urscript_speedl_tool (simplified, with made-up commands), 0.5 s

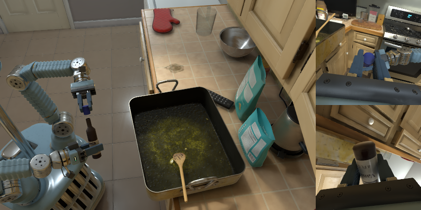R -247 895 555, 83 19 52, -53 54 65, 40. L -290 767 655, 26 13 -96, -97 0 -26, 25. Camera 1820, 0 75 66, 100 0 0

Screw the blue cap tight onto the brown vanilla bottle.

right: speedl(in_tool([0.000, 0.000, 0.000, 0.00, 0.00, 0.00]), a=5)
right: rq_move(171)
left: speedl(in_tool([0.014, -0.001, 0.031, 0.00, 0.00, 0.00]), a=5)
left: rq_move(255)
